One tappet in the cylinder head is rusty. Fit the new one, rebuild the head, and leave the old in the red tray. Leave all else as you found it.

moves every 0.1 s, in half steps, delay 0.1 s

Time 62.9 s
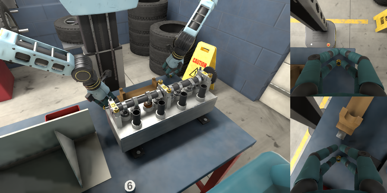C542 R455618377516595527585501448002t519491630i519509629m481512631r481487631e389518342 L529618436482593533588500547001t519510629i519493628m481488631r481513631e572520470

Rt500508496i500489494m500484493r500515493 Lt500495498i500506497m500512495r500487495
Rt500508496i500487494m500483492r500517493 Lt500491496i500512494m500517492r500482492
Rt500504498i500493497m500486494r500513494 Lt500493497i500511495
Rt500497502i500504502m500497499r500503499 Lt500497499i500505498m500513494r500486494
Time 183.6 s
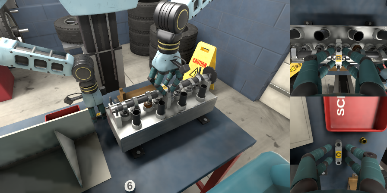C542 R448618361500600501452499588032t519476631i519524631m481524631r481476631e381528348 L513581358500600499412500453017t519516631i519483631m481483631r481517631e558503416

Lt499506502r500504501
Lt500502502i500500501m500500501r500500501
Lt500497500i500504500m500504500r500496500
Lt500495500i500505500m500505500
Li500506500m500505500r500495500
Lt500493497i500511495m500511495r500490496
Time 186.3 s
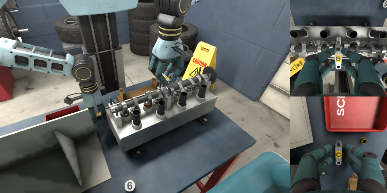C542 R448618361500600501452499588032t519476631i519524631m481524631r481476631e381528348 L513571358500600500412500453009t519512630i519487631m481487631r481512630e559499418

hold
hold
L486490510500480500500
L471484519500456500500
L451484530500426500500
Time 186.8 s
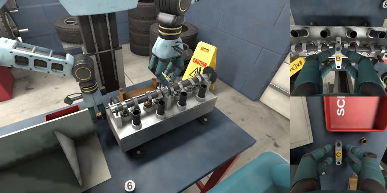C542 R448618361500600501452499588032t519476631i519524631m481524631r481476631e381528348 L513570359500600500413500451009t519512630i519487631m481487631r481512630e559499417

L436492539500404500500
L427504545500386500500e483492482
L424514546500376500500
L429530542500372500500
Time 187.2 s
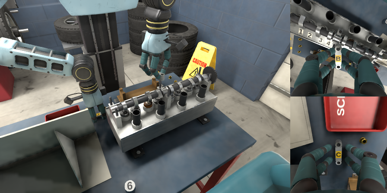C542 R448618361500600501452499588032t519476631i519524631m481524631r481476631e381528348 L503569364500600500445500416009t519512630i519487631m481487631r481512630e557498416

L436546539502370501500
L443564536502370501500
L449574534500368500500
L451580530500368500500
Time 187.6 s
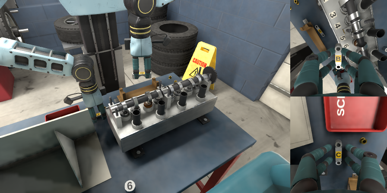C542 R448618361500600501452499588032t519476631i519524631m481524631r481476631e381528348 L494574370501600500505500400009t519512630i519487631m481487631r481512630e553500411

L454582530499368502500
L458584527499370502500
L465586525499370502500
L474596519499372502500e475568498
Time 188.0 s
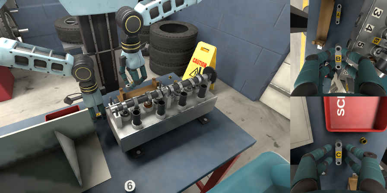C542 R448618361500600501452499588032t519476631i519524631m481524631r481476631e381528348 L485589375501600501578500437009t519512630i519487631m481487631r481512630e548510408

L481604514499378502500
L488610511499406502500
L493606507499440502500
L498588506499470502500
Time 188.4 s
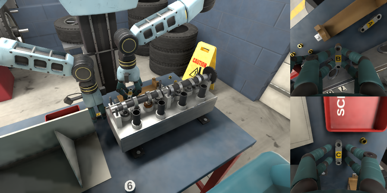C542 R448618361500600501452499588032t519476631i519524631m481524631r481476631e381528348 L481606377500600501600500499009t519512630i519487631m481487631r481512630e544521408

L501564503
L501538503
hold
L501506503498500499500
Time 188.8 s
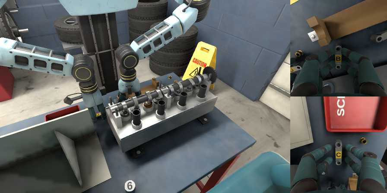C542 R448618361500600501452499588032t519476631i519524631m481524631r481476631e381528348 L481618377499600501599501513009t519512630i519487631m481487631r481512630e541529410

hold
hold
hold
Lt500490496i500518492m500518492r500483492
